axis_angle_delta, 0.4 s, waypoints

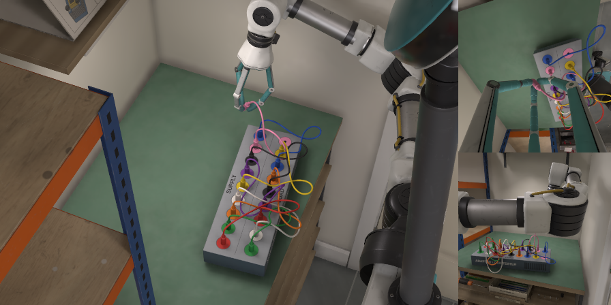R 521 -475 175, 10 19 -98, -76 65 5, 7, tips 0 -11 198, 11 5 199, -6 2 197. Base. Camera 99 602 1486, 24 -56 -79, -92 -39 -1

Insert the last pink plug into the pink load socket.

position: -10.0 -1.9 -3.8; rotation: 0.17 0.65 -0.74 29.6; gripper: 1.0; thumb: 0.0 1.3 -0.4; index: -2.5 -1.4 -1.3; middle: 2.1 -0.8 -1.0
base: 0.0 0.0 0.0
